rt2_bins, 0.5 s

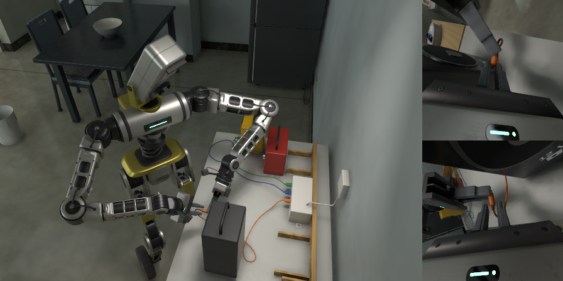R 369 27 145, 0 74 -67, 44 -60 -67, 18. L 387 65 136, 34 -70 -63, -60 35 -72, 11. Base. Camera 1151 -338 1274, -66 36 -66, 51 86 -3

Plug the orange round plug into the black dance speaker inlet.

0 128 135 122 128 128 128 214 128 128 128 128 128 128 255 128 128 128
